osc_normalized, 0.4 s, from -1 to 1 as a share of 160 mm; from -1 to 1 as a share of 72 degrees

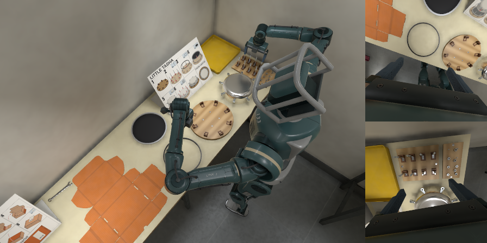R 348 -531 177, 3 -6 -100, -100 1 -3, 110. L 408 188 323, 0 0 -100, 0 -100 0, 110. Base. Camera 68 611 1381, 30 -38 -88, -84 -53 -6

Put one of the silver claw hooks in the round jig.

[-0.193, -0.052, -0.041, 0.038, 0.025, -0.103, -1.00, 0.000, 0.000, 0.000, 0.000, 0.000, 0.000, -1.00, 0.000, 0.000, 0.000]
